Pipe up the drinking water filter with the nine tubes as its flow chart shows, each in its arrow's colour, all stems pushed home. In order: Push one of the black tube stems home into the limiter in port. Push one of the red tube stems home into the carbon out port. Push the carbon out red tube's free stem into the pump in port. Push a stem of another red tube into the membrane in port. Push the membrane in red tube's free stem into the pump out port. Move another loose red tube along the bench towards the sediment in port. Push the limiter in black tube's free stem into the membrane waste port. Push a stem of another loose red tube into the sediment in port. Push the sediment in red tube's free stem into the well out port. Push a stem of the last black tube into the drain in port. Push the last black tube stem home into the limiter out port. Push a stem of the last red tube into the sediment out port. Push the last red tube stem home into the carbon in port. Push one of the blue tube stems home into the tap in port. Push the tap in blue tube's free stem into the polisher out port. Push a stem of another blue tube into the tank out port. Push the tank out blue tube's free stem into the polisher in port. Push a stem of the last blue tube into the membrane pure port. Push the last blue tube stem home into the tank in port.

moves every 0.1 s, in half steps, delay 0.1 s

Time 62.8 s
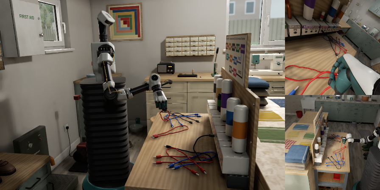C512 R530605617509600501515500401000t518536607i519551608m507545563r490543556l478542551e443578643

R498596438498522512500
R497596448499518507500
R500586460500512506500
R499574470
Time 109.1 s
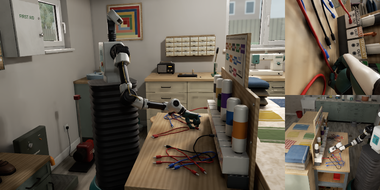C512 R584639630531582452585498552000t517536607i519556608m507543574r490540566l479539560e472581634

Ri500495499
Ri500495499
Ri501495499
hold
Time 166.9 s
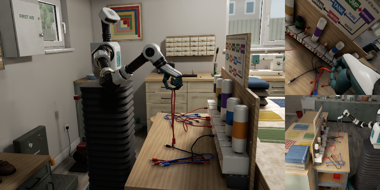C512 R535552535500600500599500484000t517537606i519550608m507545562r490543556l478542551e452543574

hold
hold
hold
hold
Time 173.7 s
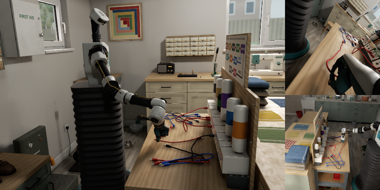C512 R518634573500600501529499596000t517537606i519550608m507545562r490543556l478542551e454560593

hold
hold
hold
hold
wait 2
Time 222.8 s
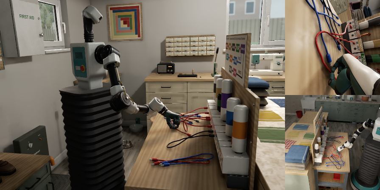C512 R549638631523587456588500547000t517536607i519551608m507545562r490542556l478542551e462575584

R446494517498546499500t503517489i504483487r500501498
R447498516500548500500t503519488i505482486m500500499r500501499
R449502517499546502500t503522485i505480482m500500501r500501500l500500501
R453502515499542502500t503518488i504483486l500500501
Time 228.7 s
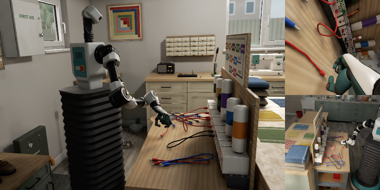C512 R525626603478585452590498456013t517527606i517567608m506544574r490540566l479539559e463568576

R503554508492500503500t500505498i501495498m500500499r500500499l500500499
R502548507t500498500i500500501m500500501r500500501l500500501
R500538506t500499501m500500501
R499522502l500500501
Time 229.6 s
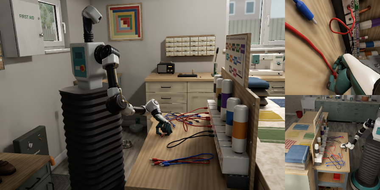C512 R526639605476582448590498456010t517529606i518565608m506543574r490540566l479539560e457579588

Ri501495500
Ri501495500
Ri500495500
Rt500497500i500495500
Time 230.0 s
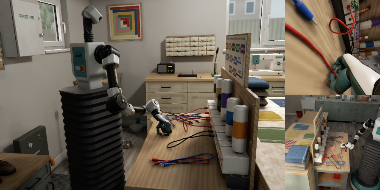C512 R526639605477582448590498456003t517534606i518561608m506543574r490540566l479539560e457579588

Rt500496500i500495500
hold
Ri500495500
hold
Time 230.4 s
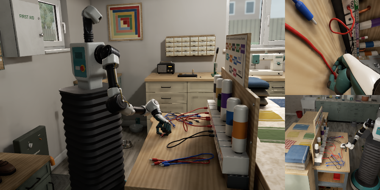C512 R526639605477582448590498456004t517531606i519556608m506543574r490540566l479539560e457579588

Ri500496500
Ri500496500
Ri500496500
Ri500496499
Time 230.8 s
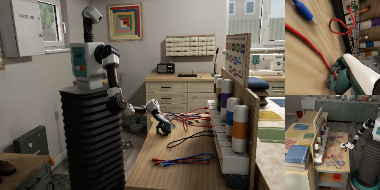C512 R526639605477582448590498456002t517530606i519553607m506543574r490540566l479539560e457579588

Ri500496499
Rt501510496i502492495m500500499r500501498l500500498
Rt503521490i504484488m500500497r500500497l501500497
Rt504528483i506478480m500500497r500500497
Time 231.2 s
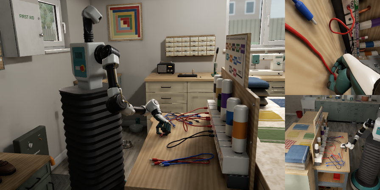C512 R526639605476582448590498456000t518531606i519550607m506543574r490540566l479539560e457579588

Rt503526483i506477480m500500497r500500497l501501497
Rt503526483m500500497r500500497
Ri506477480m500500497r500500497l500500498
Rt503526482i506477479m500500497r500500497l500500498
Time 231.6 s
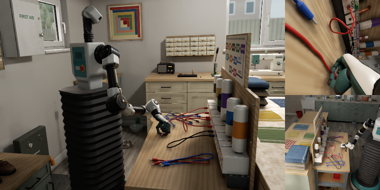C512 R526639605476582448590498456000t519536605i520549606m506543570r490540562l479540556e457579588

Ri506476478m500500497l500500498
Rm500500497r500501497l500501498
Rm500500497l500501498
Rl500501498
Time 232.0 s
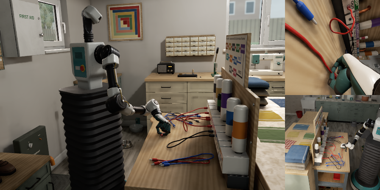C512 R526639605476582448590498456000t518537605i520549607m506544566r490541558l479540553e457579588

R499490502m500501498r499501499
R499470502t503526481l500501499
R509448511499492502500t503525482i506477479r500501499
R526434528500480500500t502521486i505480483m500501498r500501498l500501499
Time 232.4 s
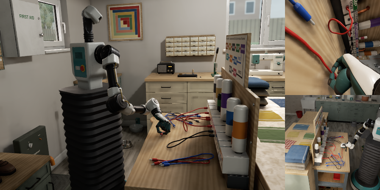C512 R526636605476582448590498456000t518537606i520549607m506544563r490542557l478542551e457578587

R549438550500466500500t502517489i504483487r500501498l500501498
R572454569500450500500t501513493i503486491m500501498
R585472583502440501500r500501499
R591482588502436501500t501515491i503485489m500500501r500501500l500500501
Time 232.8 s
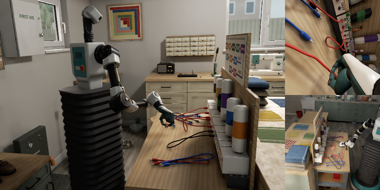C512 R536626614489582444598499480000t518536606i520549607m506546561r490543555l478543549e462577586

R591484588502436501500t502518489i504483487
R590484585502436501500t502521486i504481484
R590484585503434500500t503524484i505480482r500500501l501499501
R590484585503434500500t503526482i506478479
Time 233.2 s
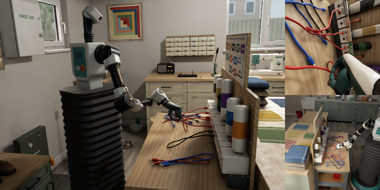C512 R555624630512582445598500521000t518536606i520549607m506545562r490543555l478543550e468579593

R592486586503436500500t503528479i506476476
R592484586503436500500i506476477
R590484585502436501500
R590484585502434501500
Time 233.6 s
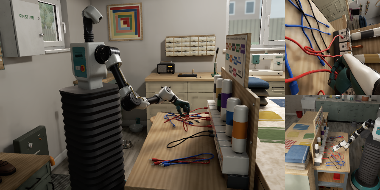C512 R573621646533583455581500559000t518537606i520549607m507545562r490543556l478542551e477579599

R590484585502436501500
R583486579503440500500
R574486571503446500500
R561488558502454501500
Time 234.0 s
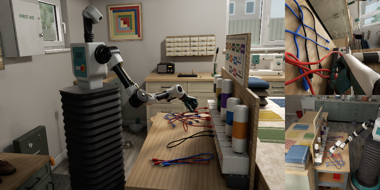C512 R590619662548583472550500586000t518537606i520549607m507546562r490543556l478542551e489577609

R548490546502466501500
R534492534502474501500
R520494523502482501500
Rt503526481i506477478
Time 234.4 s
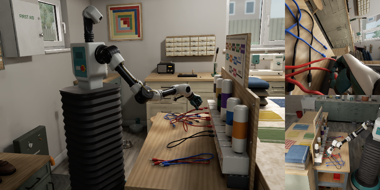C512 R599618671552584483530500595000t518537606i520549607m507546562r490543556l478542551e497574618

Rt502522484i505480482m500500499r499501499l500501499
Rt502518488i504483486m500500498r499501498l500501498
R497494500t501514492i503486490
Ri503487490m500500501l500499500
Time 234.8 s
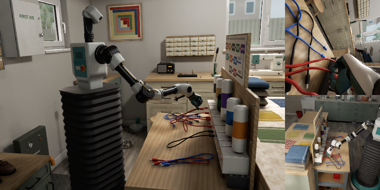C512 R600617672552584485528500596000t518536607i520549608m507546561r490544555l478543550e499573620

Rr500500501
hold
R496494499l501500501
hold
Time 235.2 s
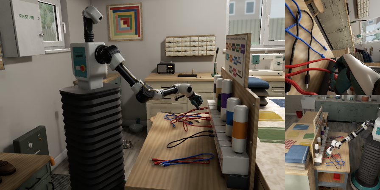C512 R600617672552584485528500596000t518536607i520549608m507545562r490544555l478542550e499573620

hold
hold
R502504501500508500500
R507512501502514501500
R514514502502514501500
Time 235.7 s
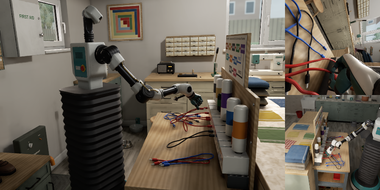C512 R600617672552584484529500596000t518536607i520549608m507545562r490544556l478542550e499573620

R518508497500510500500
R515502497
R513498498
R511496496
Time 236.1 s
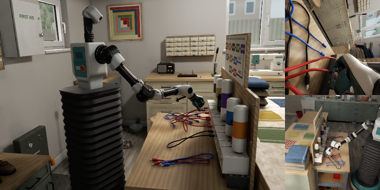C512 R603620671550584481536500593000t518536607i520549608m507545562r490544556l478542550e500573624

R510494498
R505496497
hold
Rt501516491i503486489r500499500
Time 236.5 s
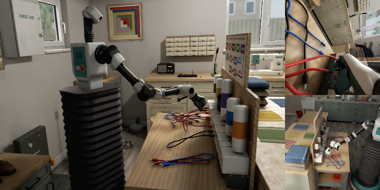C512 R606620671550585481536500593000t518536607i520549608m507545562r490544556l478542550e501572626

R500494500t502519489i504484487
Rt502521486i504481484
Rt503525482i506479480
R503496500t503527480i506477478
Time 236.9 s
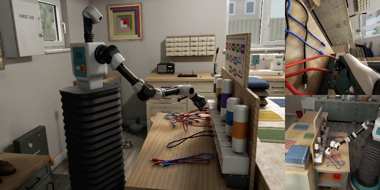C512 R606620671550584481536500593000t518536606i520549607m507546562r490543556l478542551e501572626

R507496498498500496500t503528479i506476477
R510494498497500492500
R514492496495500488500
R520492496495500488500
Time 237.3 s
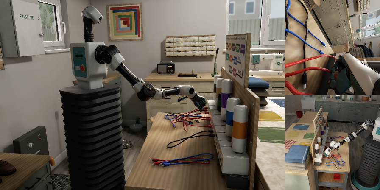C512 R606620671551583480536500593000t519536606i520549607m507546562r490543556l478542551e501572627

R524494494497500492500
R529490493
R532488490t503527480
R532486490
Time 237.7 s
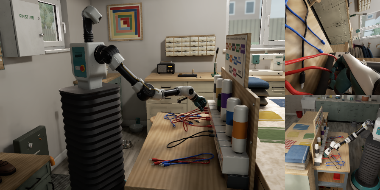C512 R608620671555581478536500593000t519537605i520549607m507546562r490543556l478542551e501572629

R526488494t503527481
Ri506477479
R518488494
R504492498
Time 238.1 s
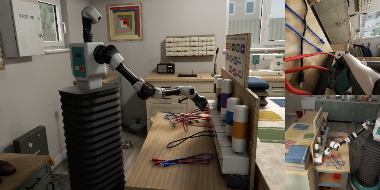C512 R609620670555581478536500593000t519536605i520548606m507546562r490543556l478542551e502571630

R497492500
R497494500
hold
R498494499
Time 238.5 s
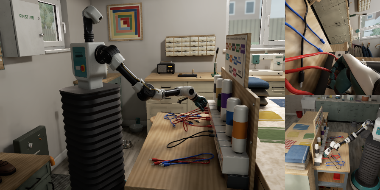C512 R609620670556580478536500593000t519537605i520548607m507546562r490543556l478542551e501572628

hold
hold
Rt502520487i504485486m500499503r500499502l500499501
R497494500t500505497i500502497m500497505r500499504l501498505
Rt499493501i498516500m500499507r500497507l501497506
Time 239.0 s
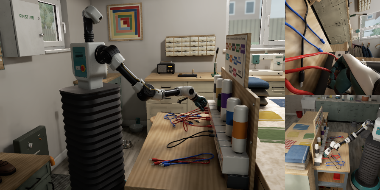C512 R609620670556580478536500593000t518537606i520549607m507545564r490542557l478541551e501572628

R496492502t499489502i498518501m500500509r500498507l501499505
R495482503t499489503i498515502r500499505
R493476502t499494500i499505501r500500502l500500502
R492464501t500499499r500500502l500500502
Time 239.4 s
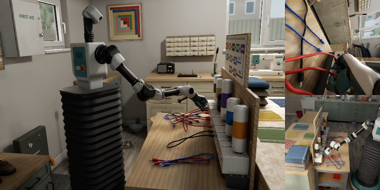C512 R608619670556580478536500593015t517526608i517568608m507544573r490540565l479539557e501572627

R490460502t500502499i500499500
R481460510502500501500i500499500
R471468522502498504500
R455474543505494510500
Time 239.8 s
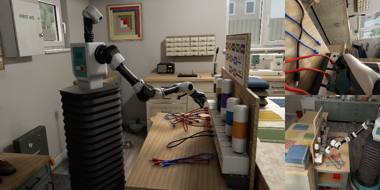C512 R606612671556580479536500593013t517527607i517567608m507544574r490540566l478539559e501572624

R443480564505492515500
R428488581506490518500
R423492590506488521500
R422496594507488522500
